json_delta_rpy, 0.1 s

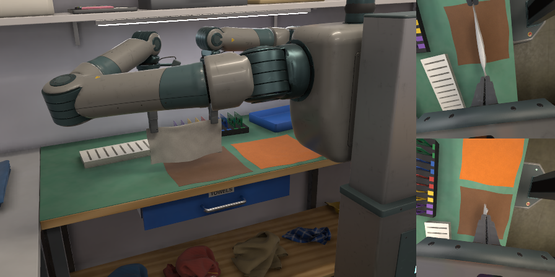R 467 192 155, 0 -1 -100, -100 4 0, 2. L 475 392 155, 0 0 -100, -100 4 0, 2. Base. Camera -661 669 534, 87 -35 -34, -39 -92 -4

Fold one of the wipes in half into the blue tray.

{"right": {"grip": 0.01}, "left": {"grip": 0.01}, "base": {"forward": -0.4, "left": -24.9, "turn_left": 0.0}}
